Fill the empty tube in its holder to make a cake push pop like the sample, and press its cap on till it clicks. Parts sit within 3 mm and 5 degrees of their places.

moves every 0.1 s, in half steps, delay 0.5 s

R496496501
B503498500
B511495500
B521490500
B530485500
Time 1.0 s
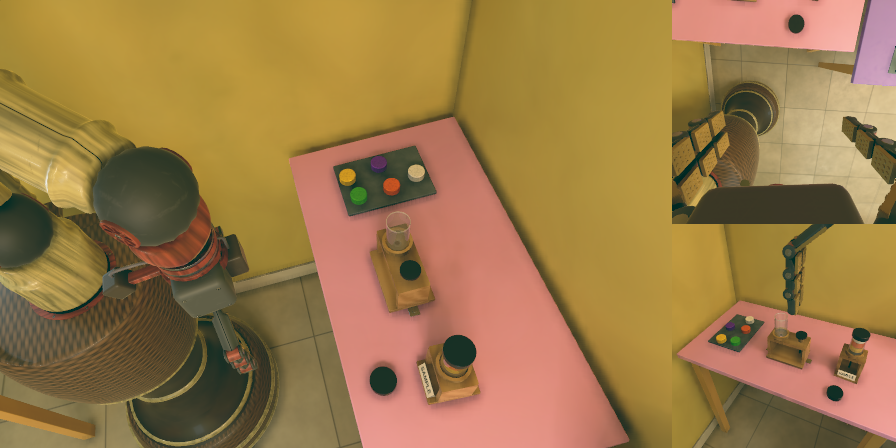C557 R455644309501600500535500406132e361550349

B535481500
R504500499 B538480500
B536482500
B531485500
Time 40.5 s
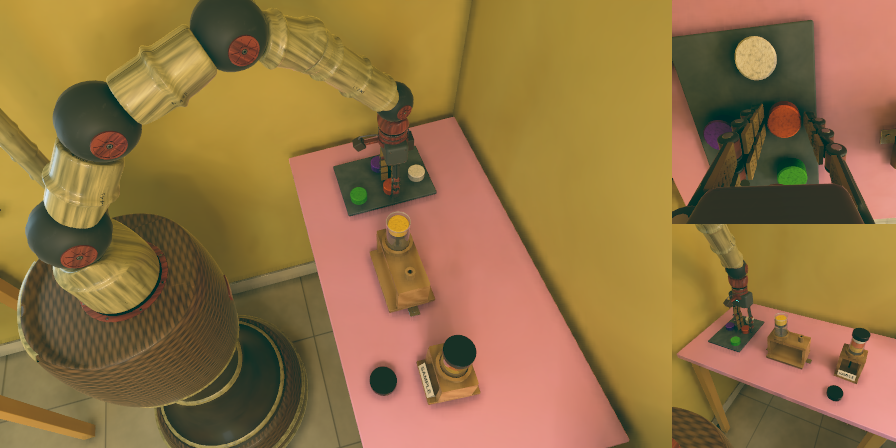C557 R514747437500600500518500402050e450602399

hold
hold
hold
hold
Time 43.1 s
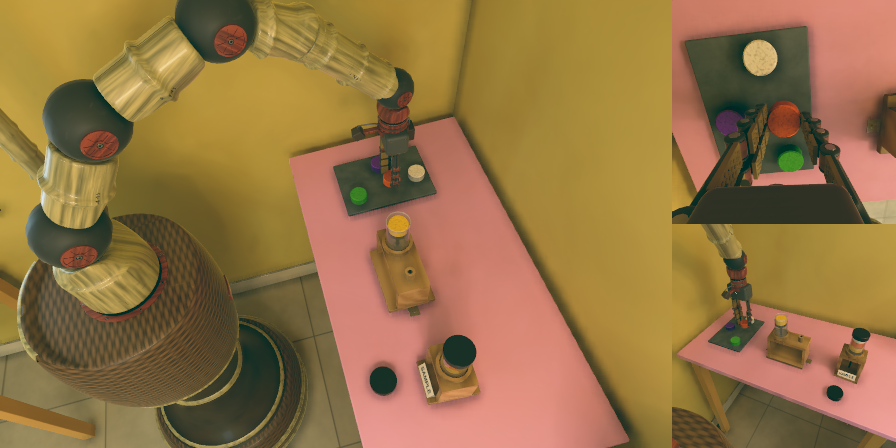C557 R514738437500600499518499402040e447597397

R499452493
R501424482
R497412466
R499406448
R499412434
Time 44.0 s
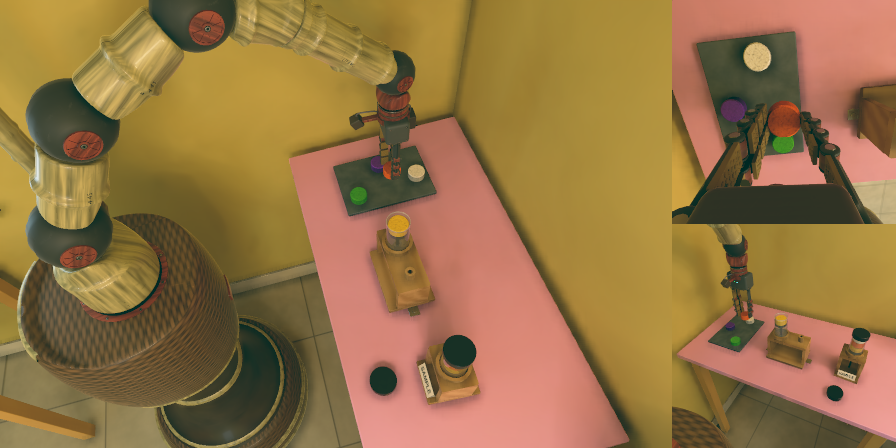C557 R514720431501600500518500402040e441585391

R499450402
R499456400
R499466400
R500474404
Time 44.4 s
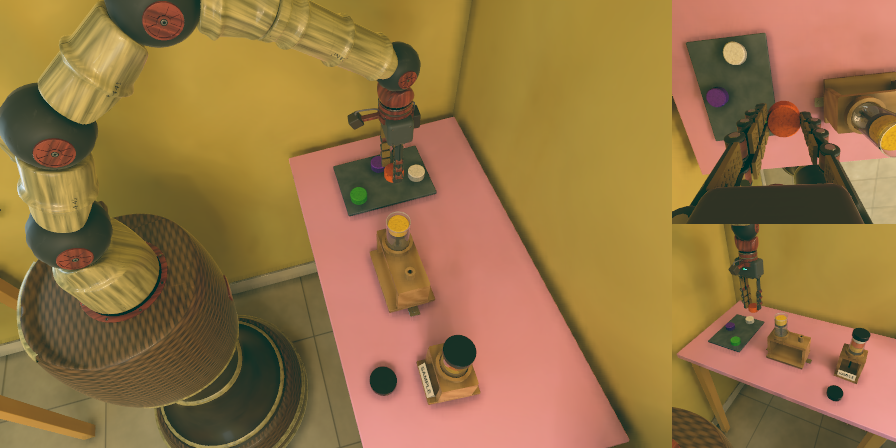C557 R514707417501600500518500402040e436578383

R499486422
R499494445500500500500
R497500472
hold
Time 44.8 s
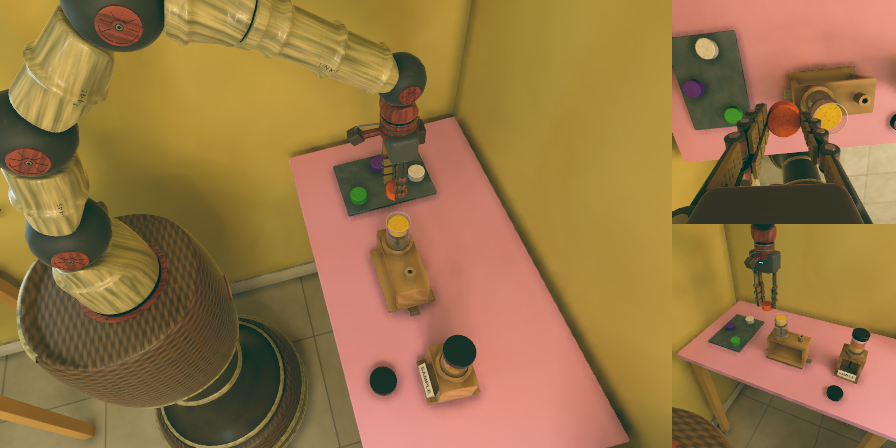C557 R514697395501600500518500402040e430569370

hold
hold
hold
hold
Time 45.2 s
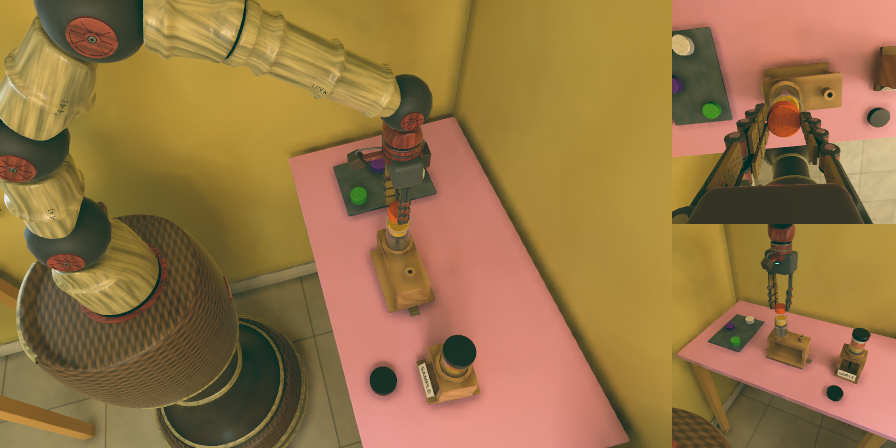C557 R515696383500600501518501402040e429568365

R499500499
hold
hold
hold
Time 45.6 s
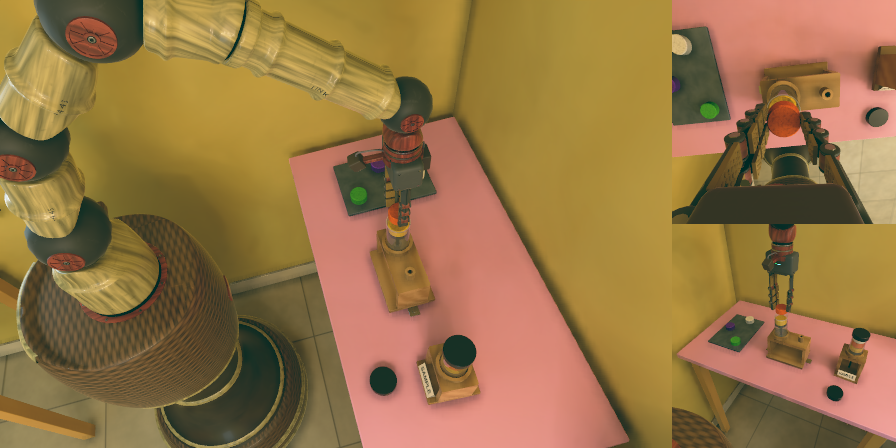C557 R515696383500600500518500402040e429568365

R497496500
R497498500
R497506500
R499514499
R499520499
R499522499
R497522500
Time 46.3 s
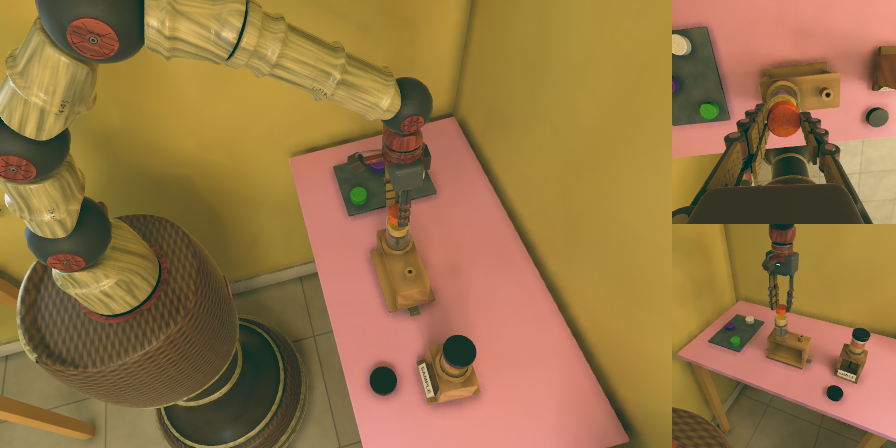C557 R515697383500600500518500402040e429568365

R497518500500500500512
R499508499
R499500499
hold
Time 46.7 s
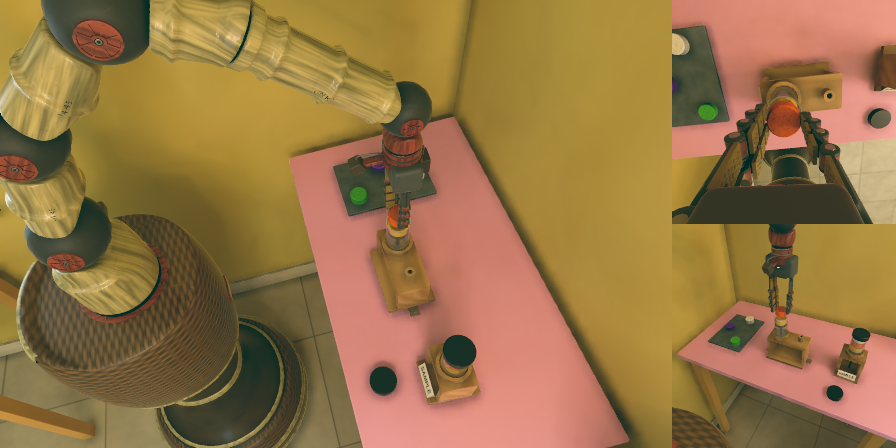C557 R515699383500600500518500402040e430569365

hold
hold
hold
hold
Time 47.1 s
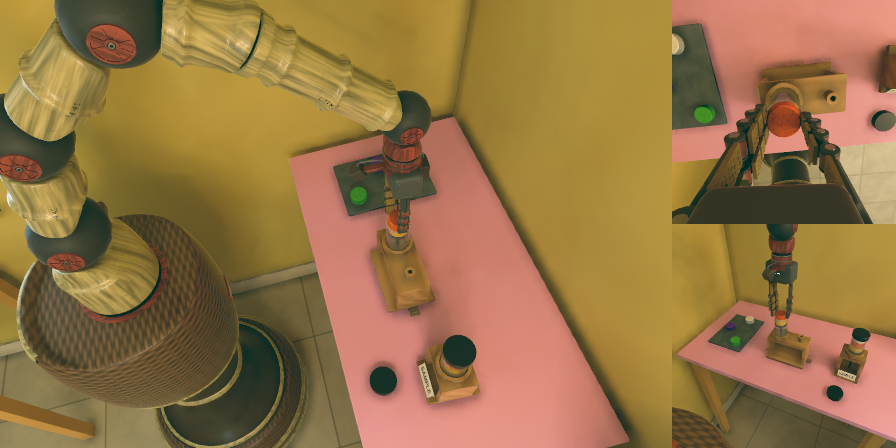C557 R515704383500600500518500402041e432571366

R499474499500500500508
R499452504
R506444525
R510460552
R523488582
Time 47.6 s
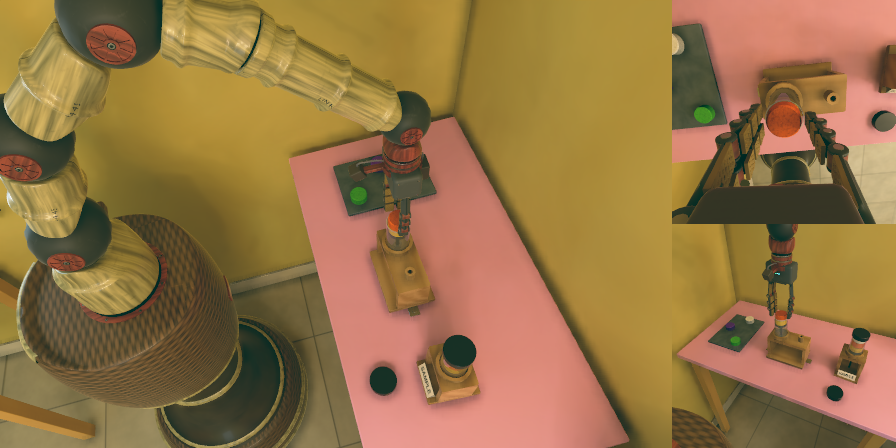C557 R515704383500600500518500402053e432571366

R528514599
R528536605
R525544602
R523552596
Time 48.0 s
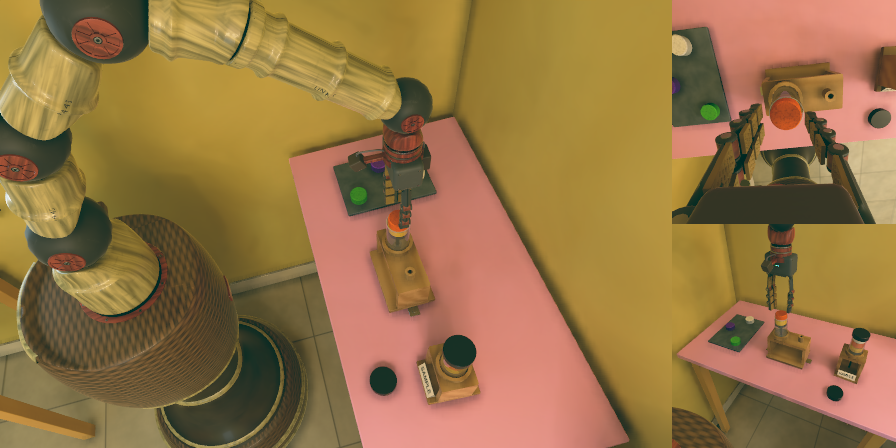C557 R515697385501600500518500402053e429568366

R523558591
R523566588
R523570585
R521576581
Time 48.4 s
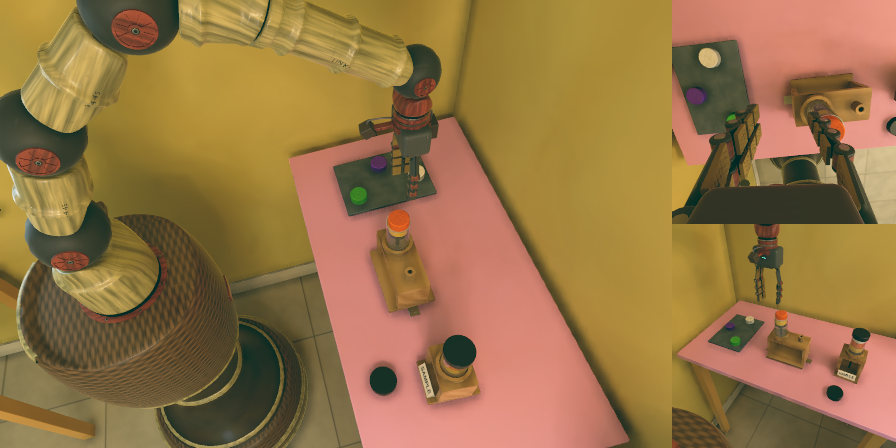C557 R520698404500600499518499402061e435574375

R521580575
R520584568
R517584559
R511570542
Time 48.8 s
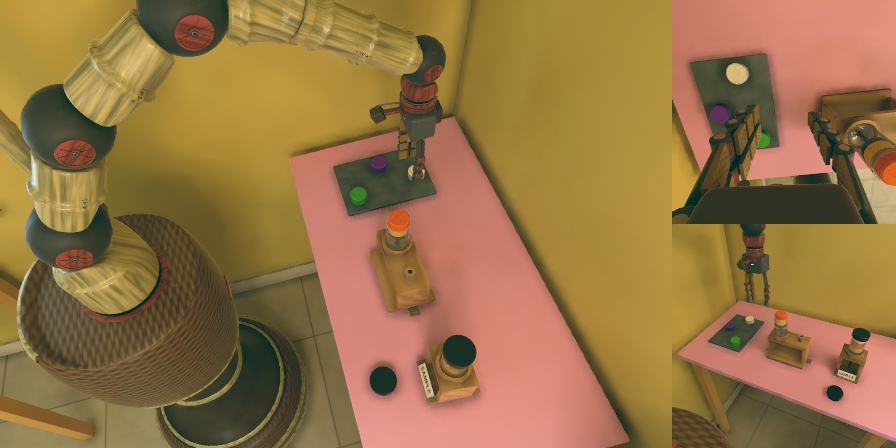C557 R525710424499600499518499402060e444585386

R507550527
R503524511
hold
hold
